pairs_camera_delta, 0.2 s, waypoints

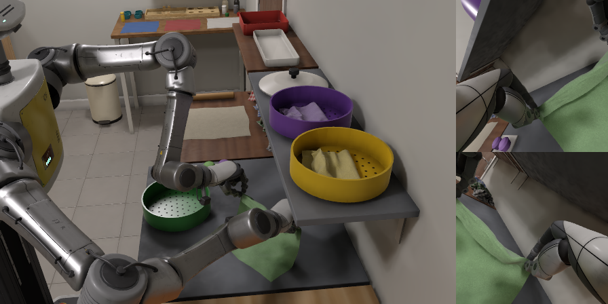R 175 199 1176, 38 58 72, 55 -77 33, 0, tips 17 43 133, 18 59 134, 7 48 68, -11 47 60. L 39 117 1316, 38 58 72, -73 67 -15, 0, tips 17 -43 133, 18 -58 134, 7 -49 67, -11 -46 60. Base. Camera 919, -3 -84 -54

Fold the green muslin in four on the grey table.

R: position x=+23 y=+7 z=+26 rotation rx=-0.1 ry=+0.2 rz=-0.1 thumb thumb_x=+1 thumb_y=+11 thumb_z=-4 index index_x=+2 index_y=-11 index_z=-4 middle middle_x=+0 middle_y=+0 middle_z=+0 ring ring_x=+0 ring_y=+0 ring_z=+0 | L: position x=+24 y=+7 z=+26 rotation rx=-0.2 ry=+0.2 rz=-0.1 thumb thumb_x=+1 thumb_y=-10 thumb_z=-4 index index_x=+1 index_y=+10 index_z=-4 middle middle_x=+0 middle_y=+1 middle_z=+1 ring ring_x=+0 ring_y=+0 ring_z=+0 | base forward=+0 left=+0 turn_left=+0.0
